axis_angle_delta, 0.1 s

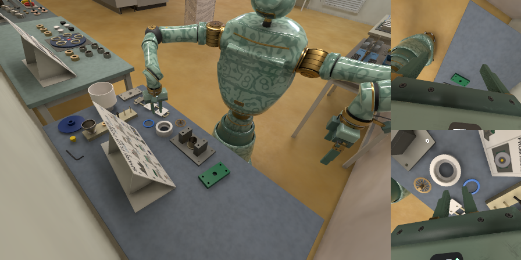R 459 -329 138, 0 1 -100, 79 -61 0, 26. L 435 389 329, 0 1 -100, 100 0 0, 110. Base. Camera 1009 191 792, -61 -32 -73, -53 85 7

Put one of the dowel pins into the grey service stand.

right position: 0.1 -6.2 -0.1; rotation: -0.19 0.01 -0.98 1.5
left position: 0.0 0.0 0.0; rotation: 0.36 0.13 -0.92 0.2
base: 0.0 0.0 0.0
